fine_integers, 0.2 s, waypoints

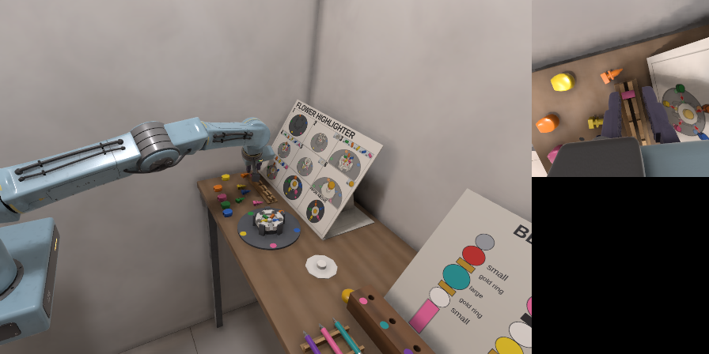R 786 238 47, 11 43 -89, 99 -5 10, 26. Base. Camera 403 -667 596, 38 77 -51, 90 -43 3
78616,23788,4725,-20399,-19833,-5778,2646,0,0,0

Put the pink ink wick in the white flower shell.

78517,23833,4222,-20386,-19883,-5930,2646,-2,-2,0
